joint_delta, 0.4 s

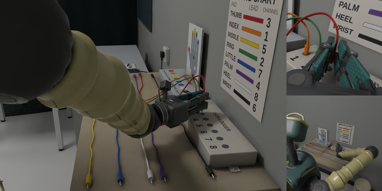R joints 103 16 52 106 -28 54 137, 815 203 888, 75 66 0, 66 -75 -1, 10. Torso joints 526. Base. Camera 718 -573 1219, -9 92 -38, 100 10 0

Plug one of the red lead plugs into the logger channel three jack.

R487499498494489503502490 B500500500
